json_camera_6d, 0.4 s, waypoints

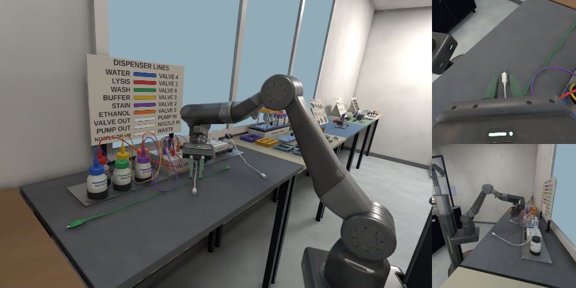R -74 114 844, -3 89 -44, -99 -8 -9, 24. Base. Camera 410, 9 -96 -28
{"arm": {"position": [-0.074, 0.114, 0.844], "rotation": [0.118, -0.439, -0.891, -0.992, -0.082, -0.091], "gripper": 0.024}, "base": [0.000, 0.000, 0.000]}

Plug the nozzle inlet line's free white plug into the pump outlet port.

{"arm": {"position": [-0.077, 0.157, 0.844], "rotation": [0.089, -0.476, -0.875, -0.995, -0.075, -0.060], "gripper": 0.023}, "base": [0.000, 0.000, 0.000]}
